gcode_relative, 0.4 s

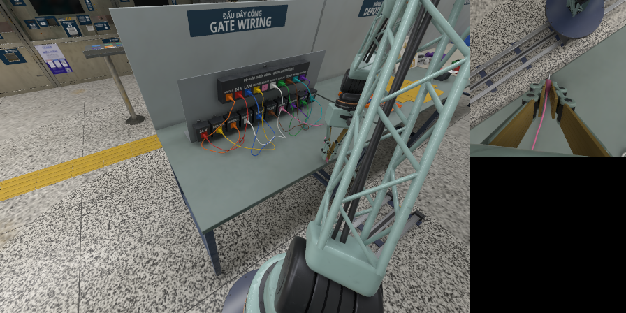R 378 -529 26, -16 13 -98, 64 76 0, 10. Base. Head -29 44. Camera 52 170 630, 62 -35 -70, -48 -88 0

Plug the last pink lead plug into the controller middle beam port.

G91 G1 X8.2 Y2.4 Z57.8 A0.1 B0.3 C9.7 S0.0
